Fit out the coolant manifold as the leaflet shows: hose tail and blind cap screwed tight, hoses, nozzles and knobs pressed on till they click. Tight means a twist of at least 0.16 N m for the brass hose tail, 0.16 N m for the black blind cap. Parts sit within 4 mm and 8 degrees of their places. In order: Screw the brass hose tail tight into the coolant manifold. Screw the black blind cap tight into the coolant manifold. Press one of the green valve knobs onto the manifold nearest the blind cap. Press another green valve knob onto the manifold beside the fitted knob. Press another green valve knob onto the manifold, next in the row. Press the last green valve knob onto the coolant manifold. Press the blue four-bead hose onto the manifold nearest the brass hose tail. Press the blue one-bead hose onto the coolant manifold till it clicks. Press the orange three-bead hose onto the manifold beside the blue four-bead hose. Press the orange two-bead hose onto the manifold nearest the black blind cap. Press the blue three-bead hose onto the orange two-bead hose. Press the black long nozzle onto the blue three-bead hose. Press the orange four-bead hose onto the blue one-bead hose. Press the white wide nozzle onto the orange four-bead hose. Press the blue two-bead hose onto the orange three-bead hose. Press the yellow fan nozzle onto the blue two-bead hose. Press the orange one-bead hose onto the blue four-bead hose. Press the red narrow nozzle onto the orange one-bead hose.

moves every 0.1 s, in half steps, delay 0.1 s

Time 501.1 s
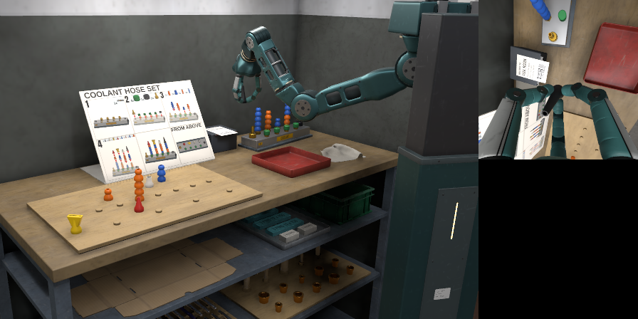C518 R506586682494598519534520408016t500483651i513508651m485509651e554582633

R560500594504510500500m530481477
R560500596504510502500m530481477
R560500594502508502500m530481477
R560500594502508502500m530480477
R560498594504510500500m530480477
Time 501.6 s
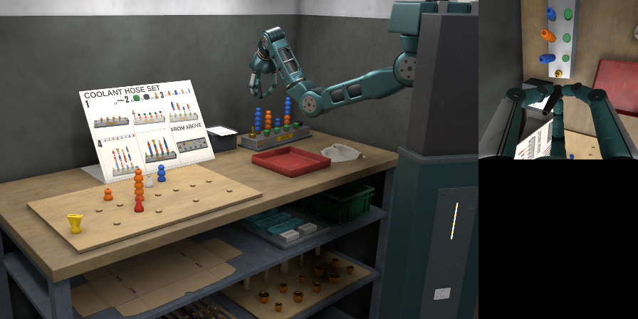C518 R522586707495597522526523406016t500483651i513508651m485509651e563582647

R560500594504510500500m530480477
R560498594504508502500m529480476
R560498594504508502500m529480476
R560498594504510502500m529480476
R560500594504510502500m529480476
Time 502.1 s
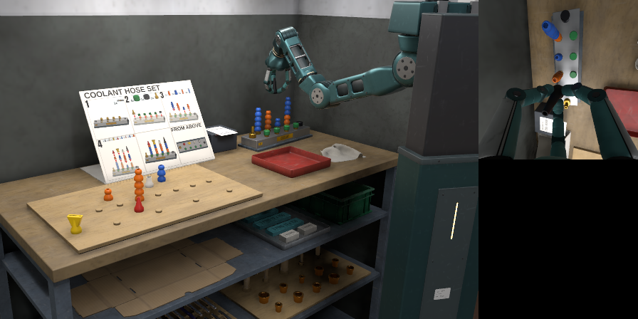C518 R537586732496597525518525405016t500483651i513508651m485508651e573578660

R560502594504510500500m529480476
R556504587504508500500t500525484m529480476
R542510569504506502500m529480476
R529518547i472483479m529480476
R513514522i472483479m529480476
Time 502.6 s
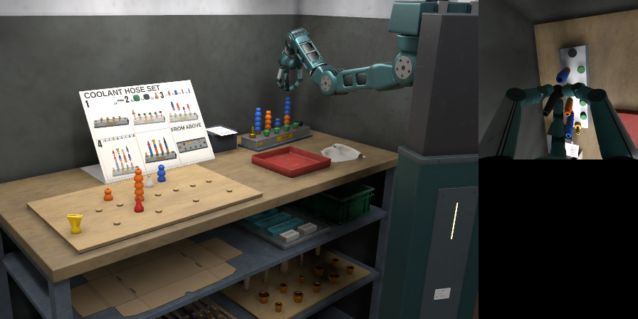C518 R551587753497596527511527404016t500483651i513508651m485509651e582569670

Rm529480476
Rm529480476
Ri472483479m529479476
R500500500i472483479m529479476
Ri472483479m529479476
Ri472483479m529479476
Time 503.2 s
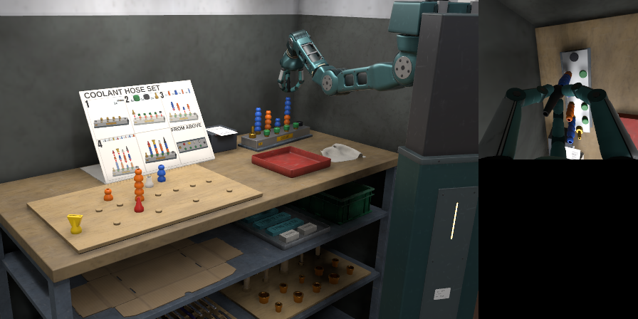C518 R552589755497596528511528405016t500483651i513508651m485509651e584569670

Ri472483479m529479476
R500502500t499525485i472483479m529479476
R502516500498500506500t499525485i472483479m529479476
R504532498498500510500t499525485i472483479m529479476
R506534500498500508500t499525485i472483479m529479476
R502528500t499525485m529479476
R500522500t499525485m529479476
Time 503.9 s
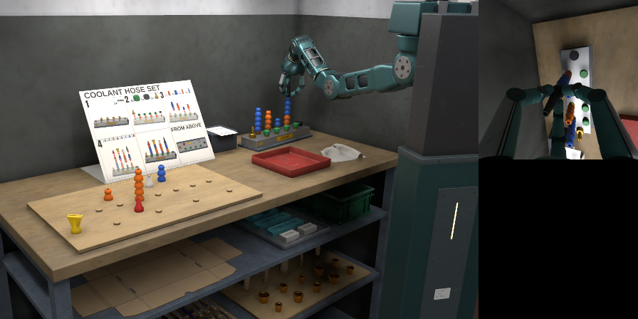C518 R552594754492596527510527404016t500483651i513508651m485509651e586573670

R498518500t499525485m529479476
R500514500t499525485i472483480m529479476
Rt499525485i473484480m529479476
R502512500498500500500t499525485i473483480m529479476
R500512502t499525485m529479476
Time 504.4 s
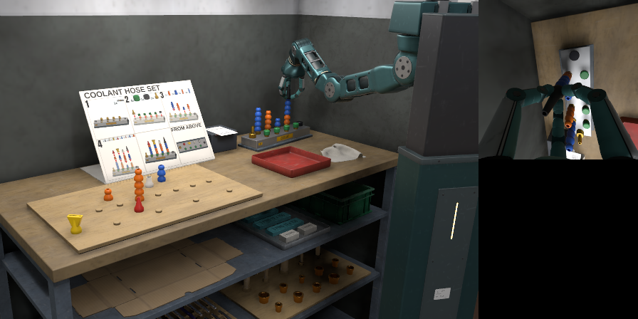C518 R552596754492596527510528404016t500483651i513508651m485509651e586575670

Rt499525485m529479476
R500516502t499525485m529479476
R500520502t499525485m529479475
R500524502t499525485m529479475
R498528504t499525485m529479476
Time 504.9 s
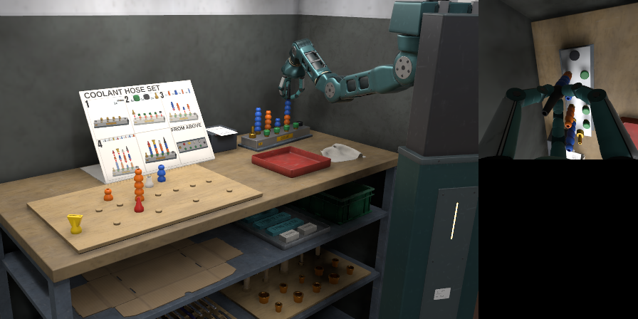C518 R552596754491596527509528405016t500483651i513508651m485508651e586575670

R498530504t499525485m529479476
R498532504i473484480m529479476
Ri473484480m529479476
Ri473484480m529479476
Rt499525485m529479477
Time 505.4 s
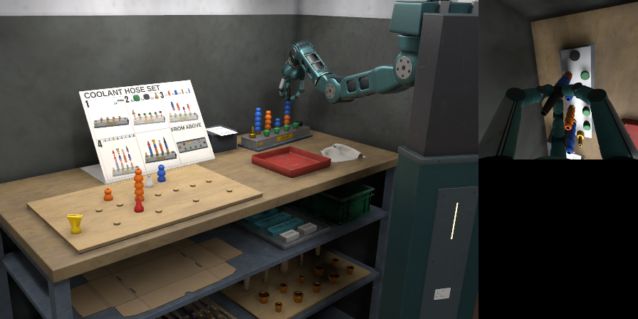C518 R552597754491596528509529405016t500483651i513508650m485508651e586575669

Rt499525485i473484481m529479477
Rt499525485i473484481m528479477
R500518502t499525485i473484481m528479477
R500510502t499525485i473484481m528479477
R500508502t499525485m529478476
Rm529478476
Rt499526484m529478476
Rt499526484i474484481m529478476
Rt499520489i479487487m523484484
Rt500507497i492495497m508494496
Rt500499500i501500500m500500501
Rt500499500m499500500
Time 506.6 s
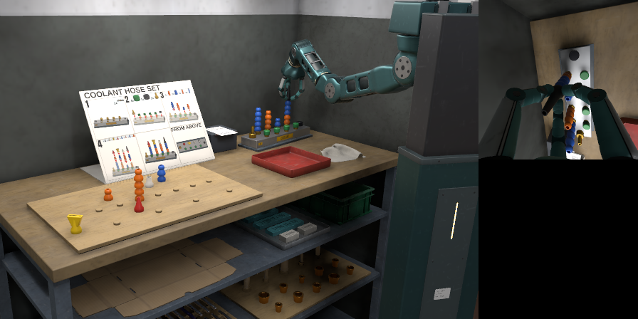C518 R552597754491596527510528404019t500482651i514508651m484509651e586575669

Rt500498499i501501499m499500499
Rt500498500i501501500m499501499
Rt500494500i506504500m495503500
Rt500489501i511506501m491505501
Rt500488501i510506501m491505501
Rt500495501i506503501m495503501
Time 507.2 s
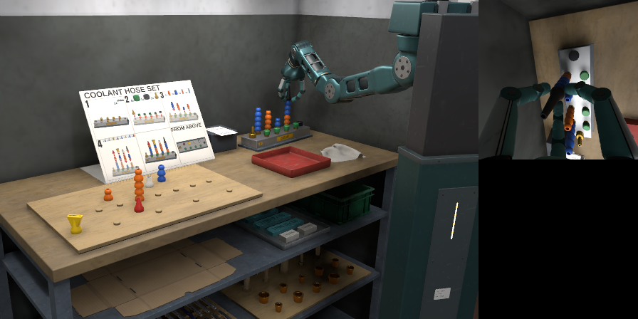C518 R552598755492596526510527404032t500475651i520512651m479512651e586575669

Rt500500501
hold
hold
hold
R500472500
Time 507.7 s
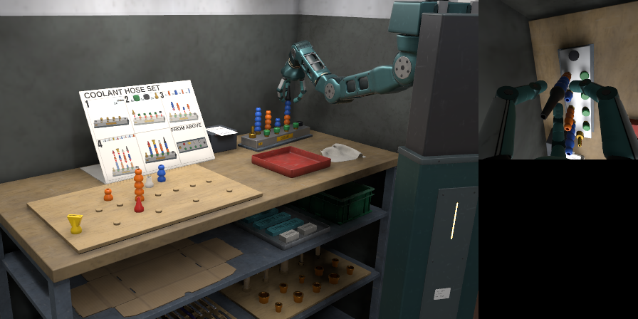C518 R552598755492596526510527404043t500470653i526515652m474515652e586575669

R498442498
R490420492500498500500
R481420479498496498500
R455444459494490496500
R434478436492486494500
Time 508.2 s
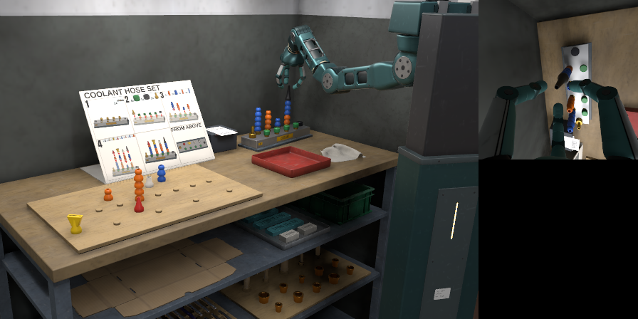C518 R549583752492596526512526404043t500470653i526515652m474515652e584567671

R422500424490484494500
R420502422490482494500
R424500420490480492500
R432498416488480492500
R442500410486478492500
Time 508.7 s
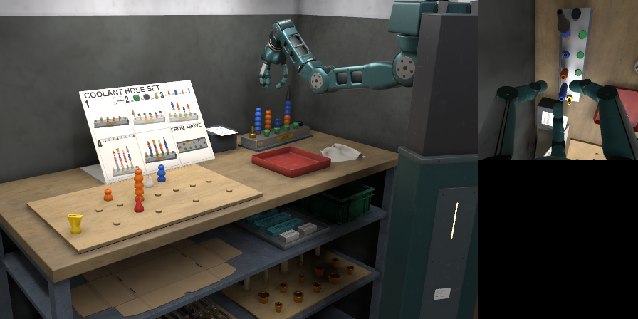C518 R530582732495598517528517406043t500470653i526515652m474515652e573566664

R452502405484476494500
R469512399482478494500
R481522399482480494500
R488542406486484494500
R490560412492488496500
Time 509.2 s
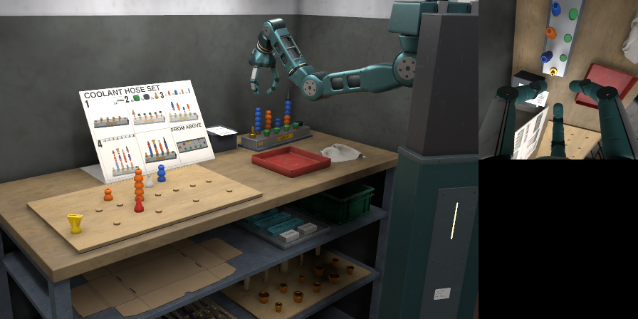C518 R520585706499600503547503412043t500470653i526515652m474515652e565570656

R492574420496492498500
R492574430498494500500
R495562446
R497546464
R498524482
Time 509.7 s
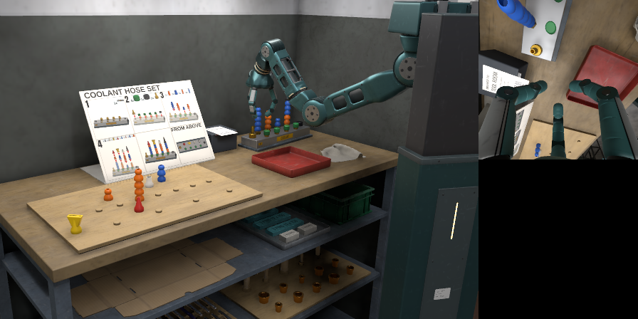C518 R518602688500600501552501414043t500470653i526515652m474515652e565589644

hold
hold
hold
B496500500
B486500500
B471500500
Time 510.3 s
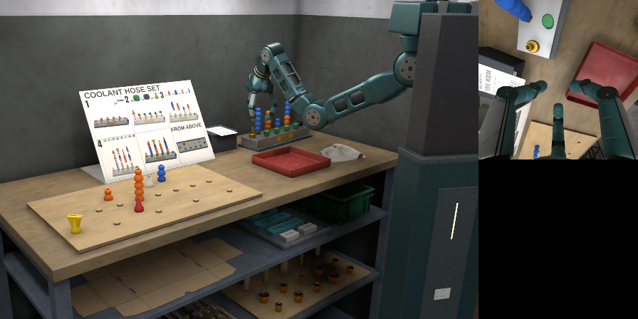C518 R518604687500600500551500414043t500470653i526515652m474515652e566591642

B457500501
B446500502
B440500502
B439500501
R500502502 B443500501
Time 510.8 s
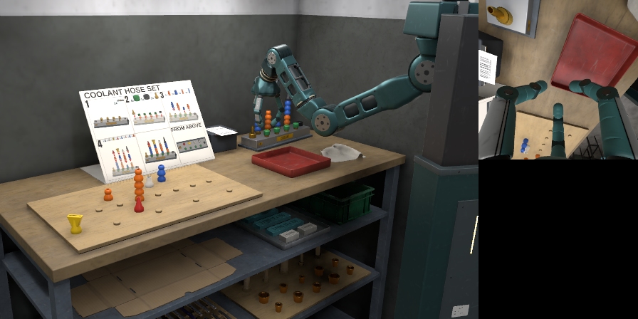C518 R523603665500600500551500414043t500470653i526515652m474515652e571591620

B452500501
B464500500
B479500500
B492500503
B500500512
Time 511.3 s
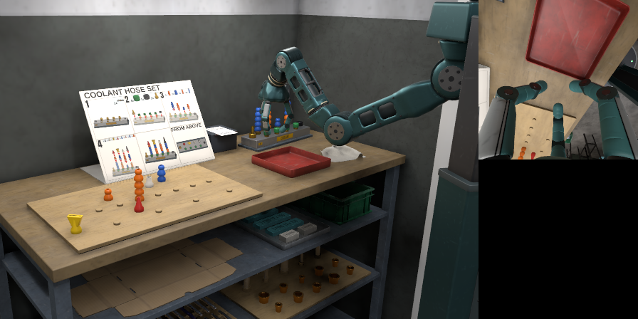C518 R528603642500600501552501414043t500470653i526515652m474515652e575591598

B501500526
R498500498 B501500542
B500500556
B500500566
R498500498 B500500573
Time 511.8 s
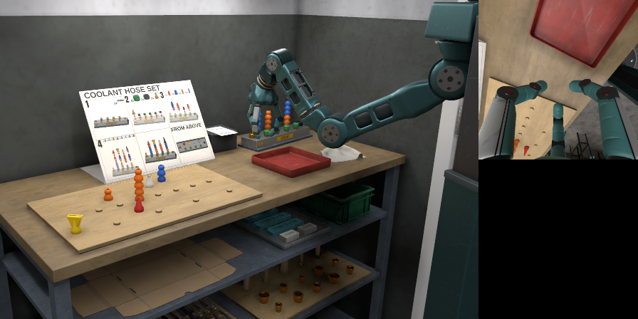C518 R516604630500600500561500421043t500470653i526515652m474515652e568591591

B500500575
B500500574
B499500569
B500500561
B500500549
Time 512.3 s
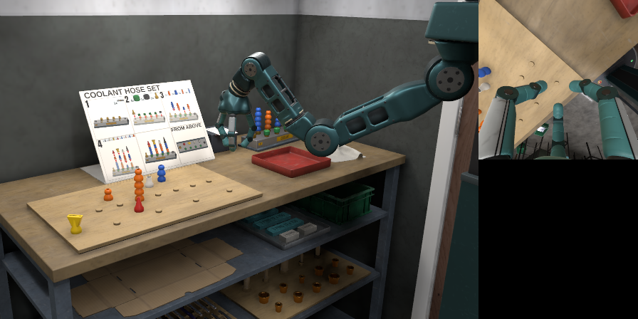C518 R495604595500600500579500439043t500470653i526515652m474515652e556591571

R501500503 B500500535
B499500519
R502500505 B504500506
B515500500
B530500499
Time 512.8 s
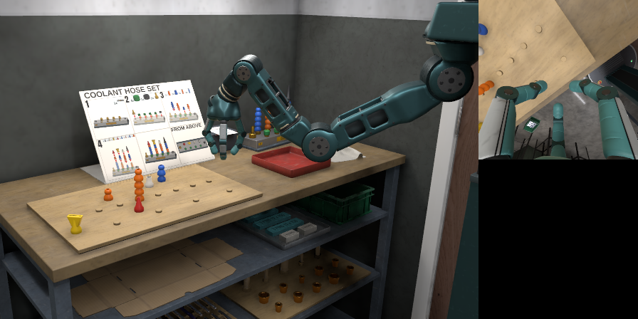C518 R490604579500600501586500448043t500470653i526515652m474515652e552591562

B544500499
B554500498
B559500499
B558500499
B551500500
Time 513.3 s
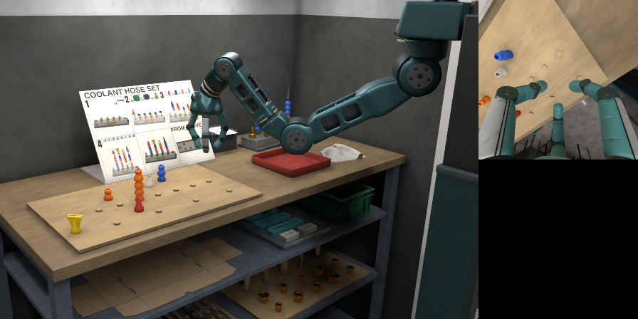C518 R475604597500600500586500448043t500470653i526515652m474515652e538591579

B539500500
B524500500
hold
hold
hold
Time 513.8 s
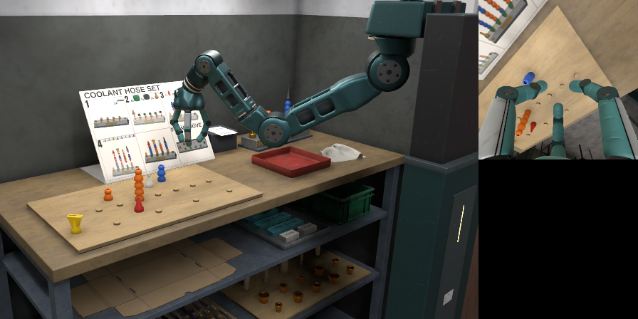C518 R463604611500600500586500448043t500470653i526515652m474515652e527591593

hold
hold
hold
hold
hold
